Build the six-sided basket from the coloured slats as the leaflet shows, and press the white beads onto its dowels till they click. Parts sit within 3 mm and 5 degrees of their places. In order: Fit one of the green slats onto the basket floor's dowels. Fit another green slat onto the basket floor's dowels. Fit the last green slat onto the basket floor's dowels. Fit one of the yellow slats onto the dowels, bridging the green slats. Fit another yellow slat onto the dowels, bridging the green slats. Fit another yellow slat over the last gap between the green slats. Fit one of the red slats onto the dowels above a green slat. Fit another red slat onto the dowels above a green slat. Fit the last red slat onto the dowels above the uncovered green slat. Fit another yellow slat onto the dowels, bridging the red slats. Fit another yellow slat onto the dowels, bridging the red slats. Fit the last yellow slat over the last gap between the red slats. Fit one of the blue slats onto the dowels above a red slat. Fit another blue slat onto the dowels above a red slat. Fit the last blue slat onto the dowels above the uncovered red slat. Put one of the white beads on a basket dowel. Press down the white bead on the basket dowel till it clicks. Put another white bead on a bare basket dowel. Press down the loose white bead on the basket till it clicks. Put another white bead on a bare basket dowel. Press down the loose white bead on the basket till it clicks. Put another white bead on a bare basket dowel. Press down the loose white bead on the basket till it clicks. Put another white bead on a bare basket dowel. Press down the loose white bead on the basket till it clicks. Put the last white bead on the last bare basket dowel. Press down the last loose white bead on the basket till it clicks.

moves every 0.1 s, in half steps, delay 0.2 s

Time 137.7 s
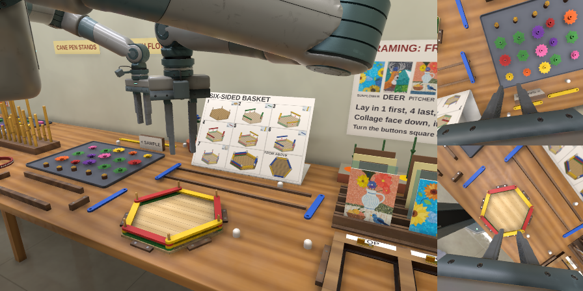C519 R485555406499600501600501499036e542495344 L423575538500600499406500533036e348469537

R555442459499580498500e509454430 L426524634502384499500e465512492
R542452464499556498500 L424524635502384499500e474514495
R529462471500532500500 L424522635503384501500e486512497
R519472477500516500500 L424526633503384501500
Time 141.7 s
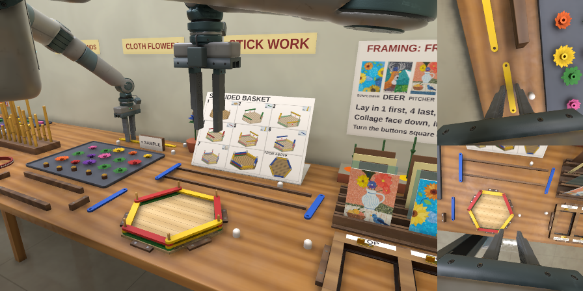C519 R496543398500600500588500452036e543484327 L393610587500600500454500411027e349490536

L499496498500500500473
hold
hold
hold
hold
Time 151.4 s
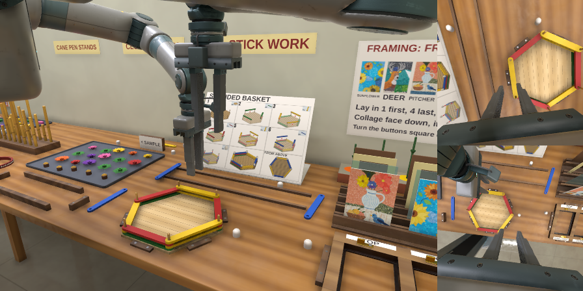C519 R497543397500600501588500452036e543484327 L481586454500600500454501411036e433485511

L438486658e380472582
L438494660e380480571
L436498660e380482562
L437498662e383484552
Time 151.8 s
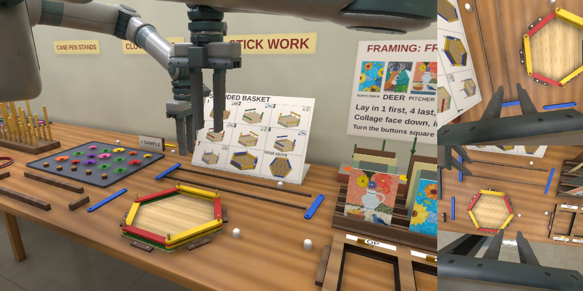C519 R496543397500600501588500452036e543484327 L473583476500600500454500411036e414479525

L437498662500502500500e385486545
L437498662e392486538
L436500660e398490530
L438498660
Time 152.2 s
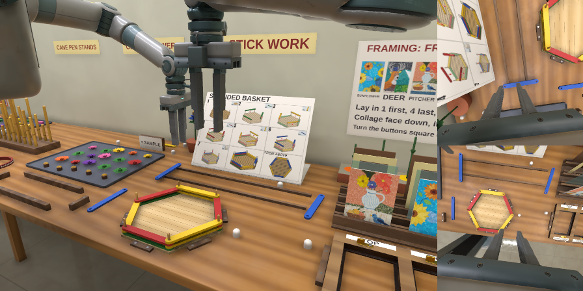C519 R496543397500600501588500452036e543484327 L463583502500600499453499412036e394476533

L441494661
L438500660
L438500660e439500509
L438500660
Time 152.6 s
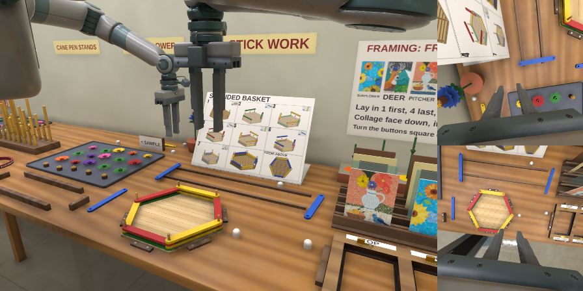C519 R496543397500600501588500452036e543484327 L452583532500600499453499412036e379475537

L438504660
L441512656
L444534642
L451554622502502499492
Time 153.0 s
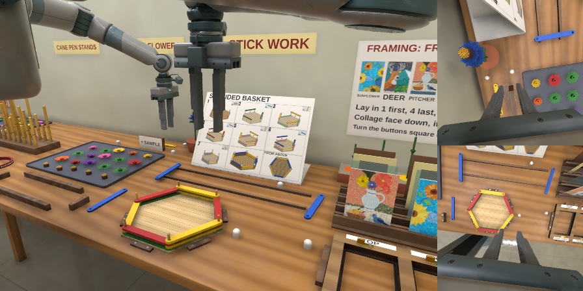C519 R496543398500600501588500452036e543484327 L444584555500600499453499412036e370477538

L464570587e526552494
L477574556
L489564528504500500500
L496548512504500500508
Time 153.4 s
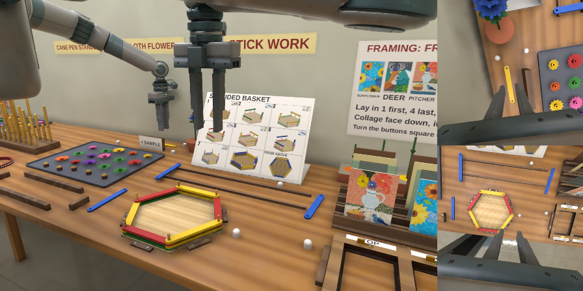C519 R496543398500600500588500452036e543484327 L437594572500600498452499412028e372484537

L499532503
L500520500
hold
L499504498
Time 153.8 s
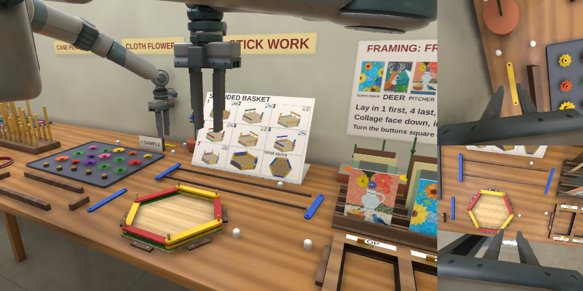C519 R496543398500600501588500452036e543484327 L437601574500600500452500412036e374489536

hold
hold
hold
hold
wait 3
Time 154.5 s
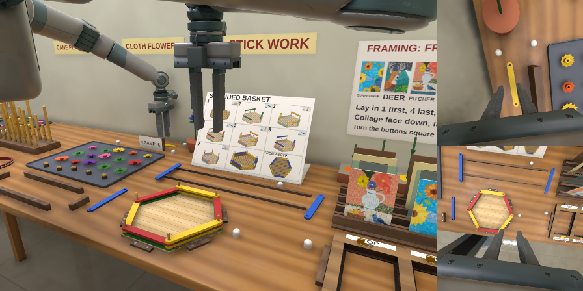C519 R496543398500600500588500452036e543484327 L437602574500600500452500412036e375489536

hold
hold
L500496496
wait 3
L495502493500498500491
L491508488
L489522487
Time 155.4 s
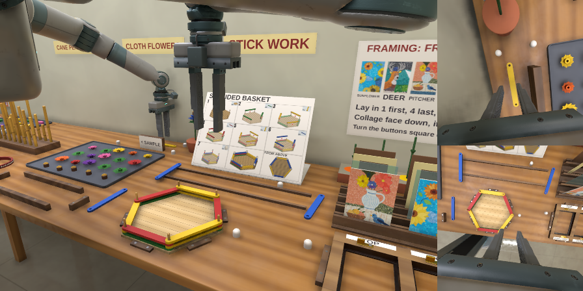C519 R496543398500600500588500452036e543484327 L437602573500600500452500412034e374489536

L489532489500498500500
L493538492
L496536495
L499526496
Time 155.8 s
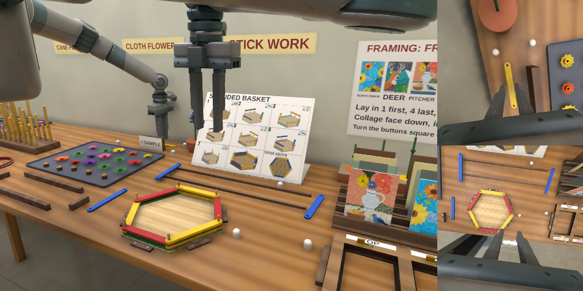C519 R496543398500600500588500452036e543484327 L435606572500600500453500411027e374492536

hold
hold
hold
L499498498500500500473
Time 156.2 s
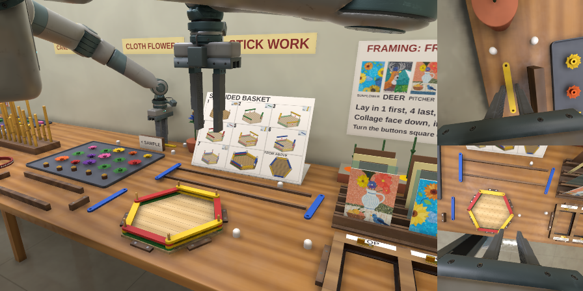C519 R496543398500600500588500452036e543484327 L435610572500600500454500411027e375494535

hold
hold
hold
hold
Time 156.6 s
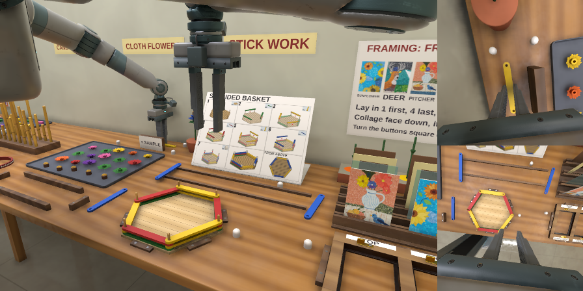C519 R496543398500600500588500452036e543484327 L435610572500600500454500411017e375494535

hold
L499474498e499484503
L499448496e490466508
L499408498e479440513
L496382491
L499378466500502500500
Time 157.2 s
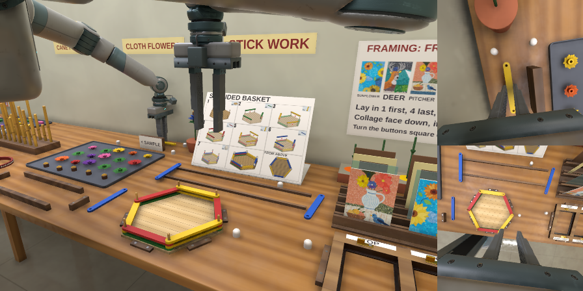C519 R496543398500600500588500452036e543485327 L435602572500600500454500411017e373489536

L501392433498506501500
L504422391498516501500
L507448355498524501500e471460503
L507472332498530501500e486474501
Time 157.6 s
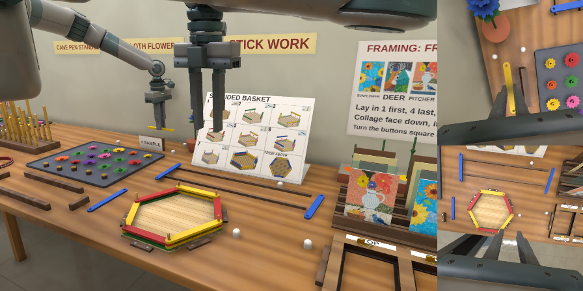C519 R496543398500600500588500452036e543484327 L436586563500600500451500413017e365478538

L507484321500534500500e498484501
L505494317498538501500e515494500
L507496317498538501500e532496500
L507498317498538501500
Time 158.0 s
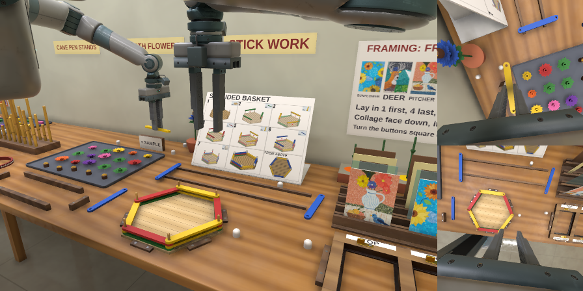C519 R496543397500600500588500452036e543484327 L437583536500600501436501423017e362474538

L507498317498538501500
L507500317498540501500
L508500318498540501500
L508500318497540499500e606522484
